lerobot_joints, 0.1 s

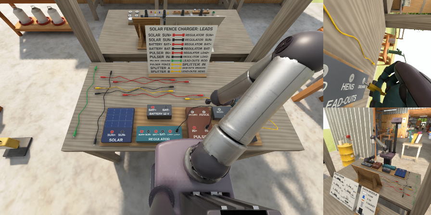R joints 41 48 19 124 56 -65 -84, 374 -313 952, -39 -69 -61, 87 -49 0, 0, tips 18 36 106, 19 57 108, 7 45 63, -10 43 56, -22 42 51. Torso joints 775. Base. Head 0 62. Camera 6 152 1642, 47 0 -88, 0 -100 0
{"j1.pos": 40.6, "j2.pos": 47.7, "j3.pos": 19.1, "j4.pos": 123.7, "j5.pos": 55.9, "j6.pos": -65.3, "j7.pos": -83.8, "grip.pos": 0, "thumb_x.pos": 18.3, "thumb_y.pos": 36.2, "thumb_z.pos": 105.7, "index_x.pos": 18.9, "index_y.pos": 57.2, "index_z.pos": 107.9, "middle_x.pos": 6.5, "middle_y.pos": 44.9, "middle_z.pos": 62.5, "ring_x.pos": -10.2, "ring_y.pos": 42.5, "ring_z.pos": 55.9, "little_x.pos": -22.0, "little_y.pos": 41.7, "little_z.pos": 50.7, "t1.pos": 775.4, "forward.pos": 0.0, "left.pos": 0.0, "turn_left.pos": 0.0, "pan.pos": 0.0, "tilt.pos": 61.9}

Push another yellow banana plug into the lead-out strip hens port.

{"j1.pos": 40.6, "j2.pos": 49.4, "j3.pos": 18.5, "j4.pos": 122.6, "j5.pos": 54.8, "j6.pos": -65.4, "j7.pos": -83.2, "grip.pos": 0, "thumb_x.pos": 20.4, "thumb_y.pos": 57.2, "thumb_z.pos": 92.6, "index_x.pos": 23.7, "index_y.pos": 34.2, "index_z.pos": 88.9, "middle_x.pos": 6.6, "middle_y.pos": 44.9, "middle_z.pos": 62.4, "ring_x.pos": -10.6, "ring_y.pos": 42.1, "ring_z.pos": 56.4, "little_x.pos": -21.6, "little_y.pos": 41.7, "little_z.pos": 50.7, "t1.pos": 775.3, "forward.pos": 0.0, "left.pos": 0.1, "turn_left.pos": 0.0, "pan.pos": 0.0, "tilt.pos": 61.9}
